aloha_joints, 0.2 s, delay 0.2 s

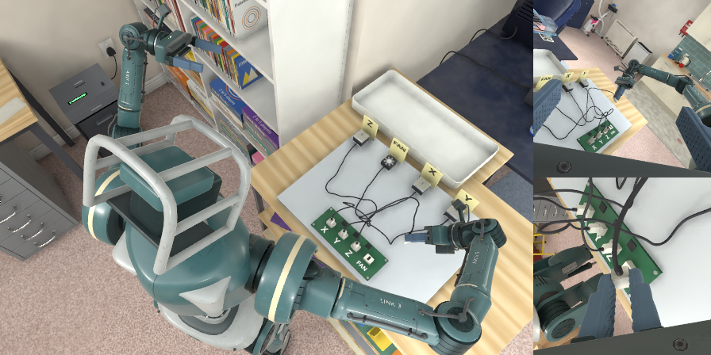R joints 46 85 -65 78 -47 85 -45, 353 -454 157, -6 69 -72, 43 -64 -64, 15. L joints 56 35 -4 94 -63 88 -11, 467 183 521, 8 -99 -12, -92 -12 37, 110. Torso joints 476. Base. Camera -134 -317 1236, 41 26 -87, 41 -91 -8
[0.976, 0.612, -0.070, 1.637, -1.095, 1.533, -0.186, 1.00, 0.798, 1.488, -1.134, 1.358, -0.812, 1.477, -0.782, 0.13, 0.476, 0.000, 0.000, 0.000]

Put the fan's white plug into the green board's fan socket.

[0.976, 0.612, -0.071, 1.636, -1.096, 1.533, -0.186, 1.00, 0.665, 1.698, -1.260, 1.575, -0.549, 1.212, -1.264, 0.00, 0.476, 0.000, 0.000, 0.000]
